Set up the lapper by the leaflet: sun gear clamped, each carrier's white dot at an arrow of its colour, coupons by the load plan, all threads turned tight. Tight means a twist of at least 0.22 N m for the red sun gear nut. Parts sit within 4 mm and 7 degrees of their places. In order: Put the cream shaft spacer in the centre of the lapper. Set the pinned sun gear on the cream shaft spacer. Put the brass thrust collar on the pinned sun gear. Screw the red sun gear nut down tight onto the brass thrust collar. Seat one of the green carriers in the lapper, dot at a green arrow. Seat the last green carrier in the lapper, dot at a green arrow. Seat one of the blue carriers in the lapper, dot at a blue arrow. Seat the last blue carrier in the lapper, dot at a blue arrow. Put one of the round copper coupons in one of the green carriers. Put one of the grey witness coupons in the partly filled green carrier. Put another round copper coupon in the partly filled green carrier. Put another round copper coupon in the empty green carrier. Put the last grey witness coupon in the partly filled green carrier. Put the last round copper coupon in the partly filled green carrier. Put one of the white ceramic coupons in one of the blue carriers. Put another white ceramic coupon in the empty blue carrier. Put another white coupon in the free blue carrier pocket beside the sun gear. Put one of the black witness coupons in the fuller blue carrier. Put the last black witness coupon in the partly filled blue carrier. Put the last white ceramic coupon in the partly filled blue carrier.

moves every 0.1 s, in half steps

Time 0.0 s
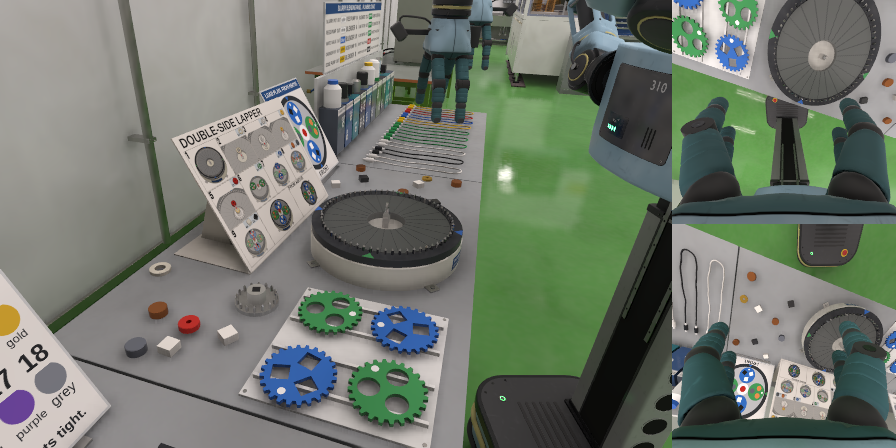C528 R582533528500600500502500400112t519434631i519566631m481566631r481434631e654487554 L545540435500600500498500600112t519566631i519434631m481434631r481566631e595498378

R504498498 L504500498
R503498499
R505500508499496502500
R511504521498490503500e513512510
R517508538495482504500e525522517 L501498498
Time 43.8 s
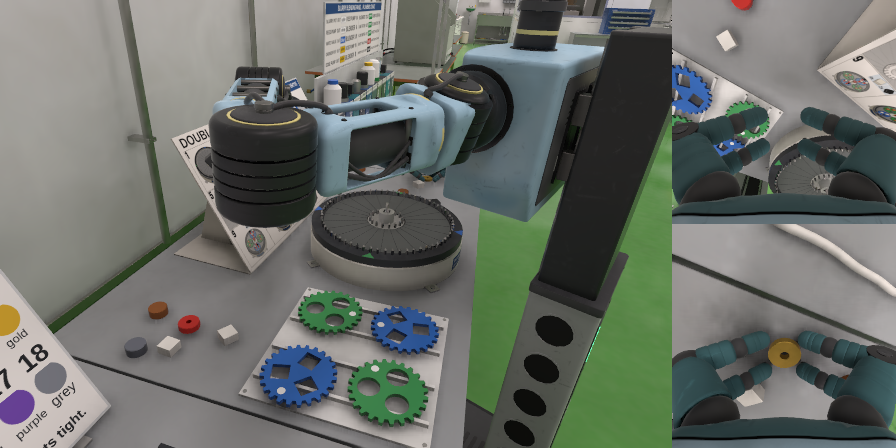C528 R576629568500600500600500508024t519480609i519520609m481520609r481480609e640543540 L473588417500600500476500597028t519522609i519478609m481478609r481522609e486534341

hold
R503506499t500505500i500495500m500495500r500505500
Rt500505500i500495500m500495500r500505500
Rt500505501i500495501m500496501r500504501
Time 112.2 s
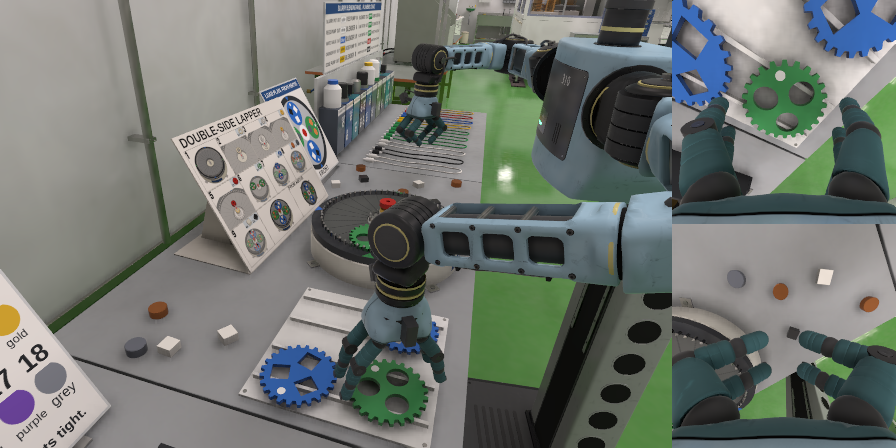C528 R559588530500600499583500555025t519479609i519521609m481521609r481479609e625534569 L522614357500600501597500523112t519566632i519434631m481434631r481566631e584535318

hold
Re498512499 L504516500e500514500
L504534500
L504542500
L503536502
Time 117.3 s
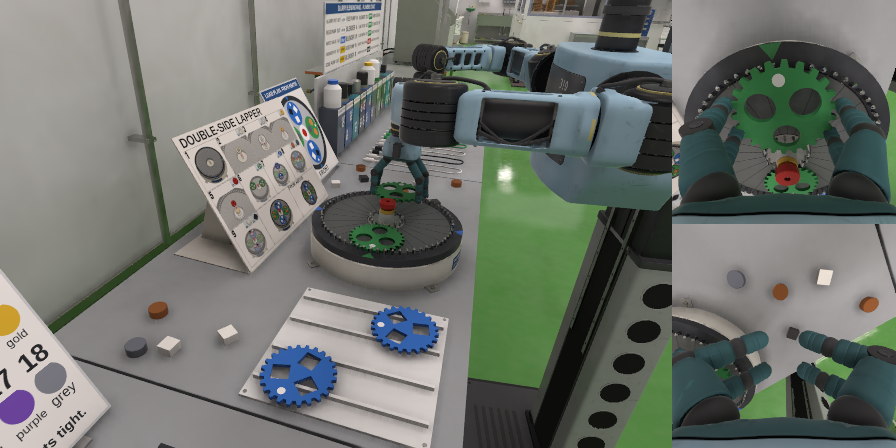C528 R559588530500600499583500555025t519479609i519521609m481521609r481479609e625536569 L540601484500600500590500457105t519561632i519439632m481445633r481555633e537537408

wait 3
Li501525504m501515502r501483502
hold
hold
L500500496
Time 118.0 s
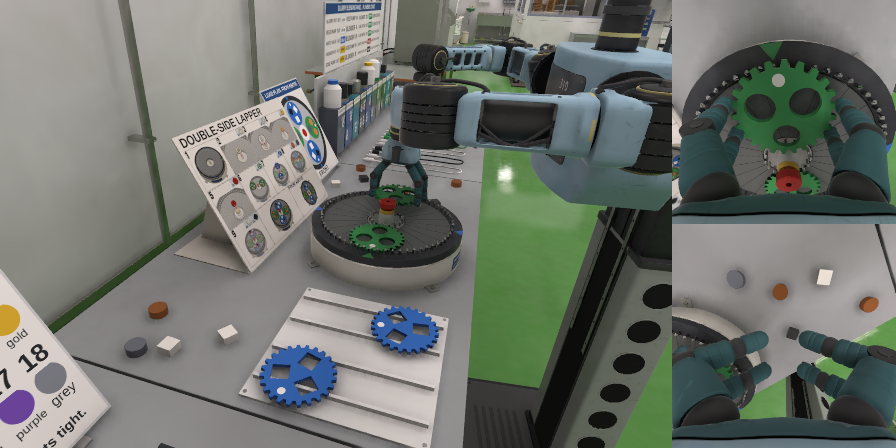C528 R559588530500600499583500555025t519479609i519521609m481521609r481479609e625536569 L540602484500600500590500457105t519561632i519439632m481445633r481555633e537538408

hold
hold
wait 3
L499498497t499485503i501526504m501515502r501483502
L498498496
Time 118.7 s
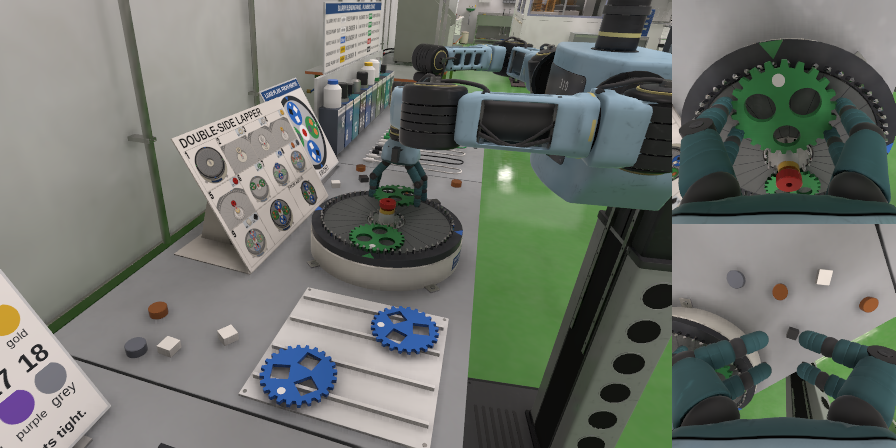C528 R559588530500600499583500555025t519479609i519521609m481521609r481479609e625536569 L539603484500600500590500457105t519561632i519439632m481445633r481555633e537538407

L494500494
L496504495
L498508496
L499510497
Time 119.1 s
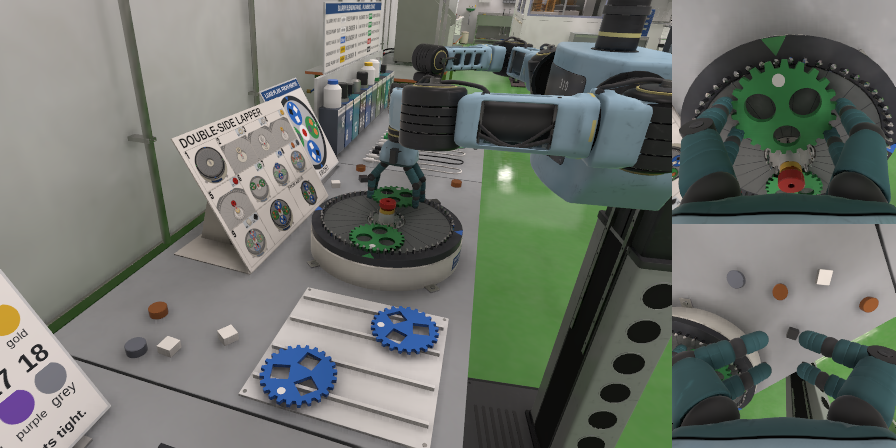C528 R559588530500600499583500555025t519479609i519521609m481521609r481479609e625536569 L538603483500600500590500457105t518561632i519439632m481445633r481555633e537538407

L501512498
L501512498
L502512497
L502510497
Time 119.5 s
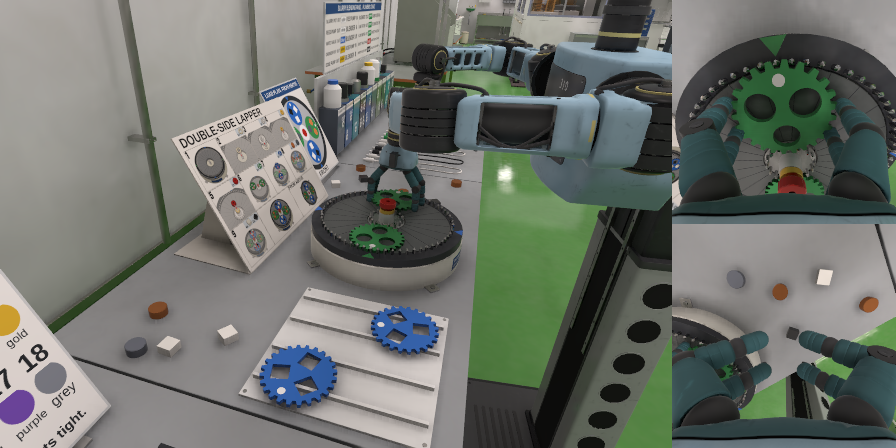C528 R559588530500600499583500555025t519479609i519521609m481521609r481479609e625536569 L538606483500600500590500457105t518561632i519439632m481445633r481555633e537539407

hold
L501502498i501526503m501514501r501484501
hold
hold
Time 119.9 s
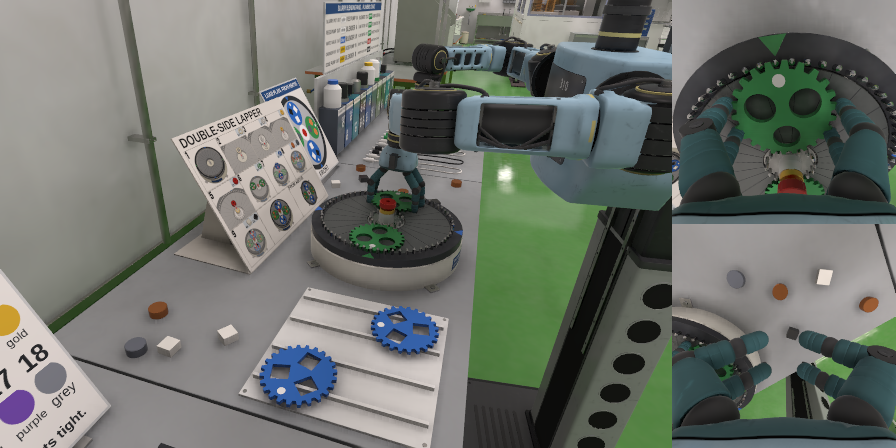C528 R559588530500600499583500555025t519479609i519521609m481521609r481479609e625536569 L538606483500600500590500457105t518561632i519439632m481445632r481555632e537540407

hold
Lt500488503i501520504m501510502r501488502
Lt500496501i500507502m500503501r500496501
Lt500501500i500499500m500499500r500501500
Lt500503500i500498500m500498500r500503500
hold
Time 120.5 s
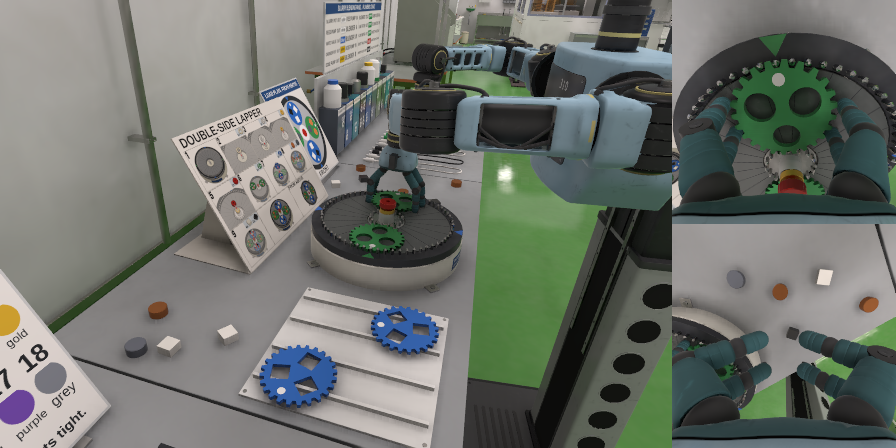C528 R559588530500600499583500555025t519479609i519521609m481521609r481479609e625536569 L538606483500600500590500457111t518564632i519437631m481442632r481558632e537540407

hold
L502496497t500499500i500501500
L500478493500494500500
L498458485500484500500
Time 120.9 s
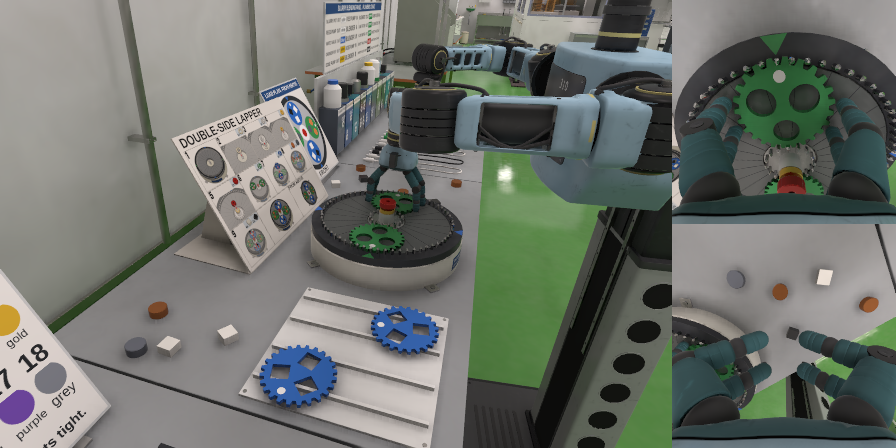C528 R559588530500600499583500555025t519479609i519521609m481521609r481479609e625536569 L538605483500600500591500458109t518563632i519437632m481442632r481559632e537539407

L492448467500458500500i500499500m500496500r500504500
L487450448500432500500t500503500i500497500m500493500r500506500
L483456436500414500500m500493499r500506499
L483462431500406500500i500498500r500504499
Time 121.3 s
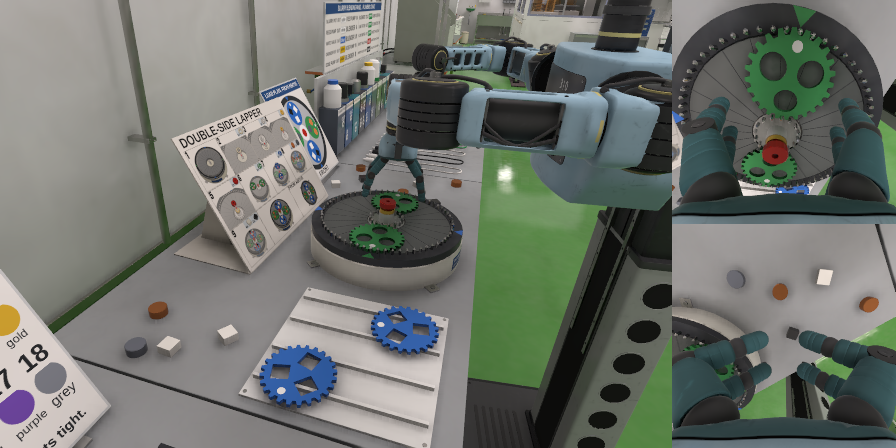C528 R559588530500600499583500555025t519479609i519521609m481521609r481479609e625536569 L536597475499600501600501494112t518566632i519435631m481436632r481564632e535535400

L487466429498404499500
L490470431499402497500t500500499
L495474431499402497500
L498476433500402500500
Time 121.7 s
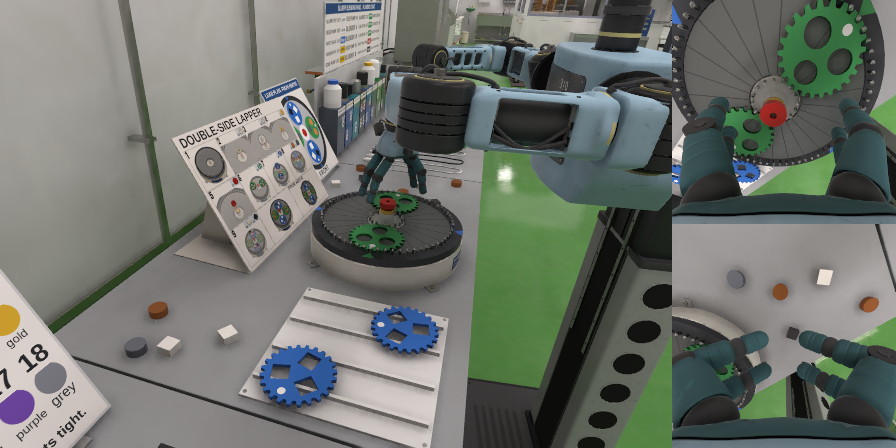C528 R559588530500600499583500555025t519479609i519521609m481521609r481479609e626536569 L534592465500600501588500547112t518566631i519434631m481434631r481565631e533533389

L499480432498402499500
L501480433498404499500
L502484434498404499500
L502486434498404499500e507486439
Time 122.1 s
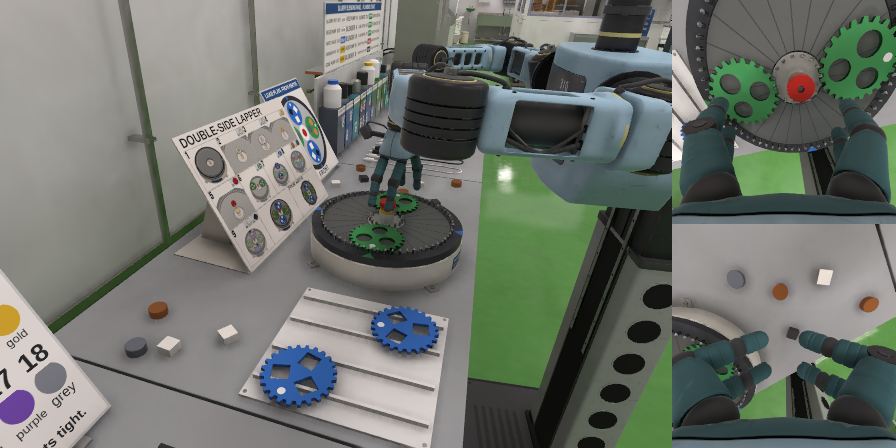C528 R559588530500600499583500555025t519479609i519521609m481521609r481479609e626536569 L534589454500600501551500586112t518566631i519434631m481434631r481565631e533531378

L502492434500402500500e509488438
L501496433500402500500e512488437
L502500434500402500500
L501504436499402497500
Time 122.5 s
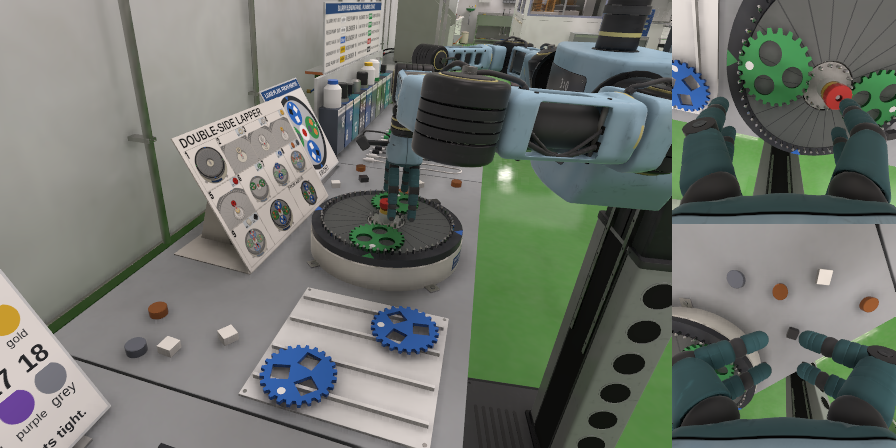C528 R559588530500600499583500555025t519479609i519521609m481521609r481479609e626536569 L534589443499600501497499600112t518566631i519434631m481434631r481565631e535529368

L501508436499404497500
L500510434499404497500
L501514436498404499500
L500516437498402499500
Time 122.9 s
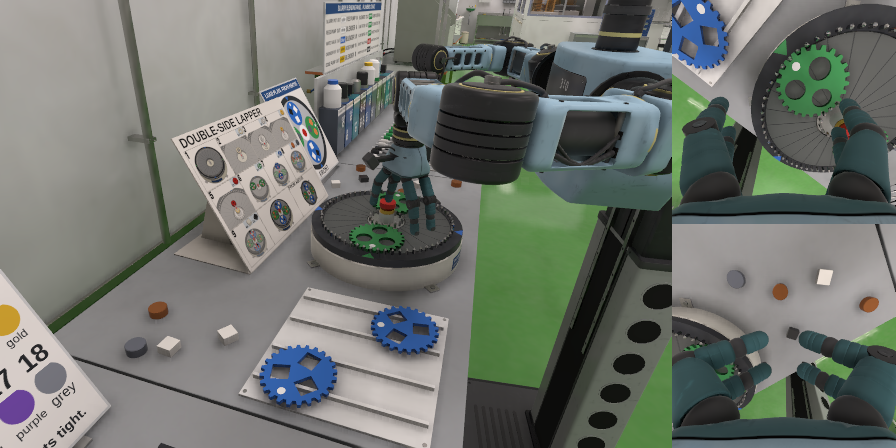C528 R559588530500600499583500555025t519479609i519521609m481521609r481479609e626536569 L534590434500600501451499587112t518566631i519434631m481434631r481565631e539530358

L500518437498402499500
L500520437500402500500
L500520437500404500500
L500520437500404500500e533506450
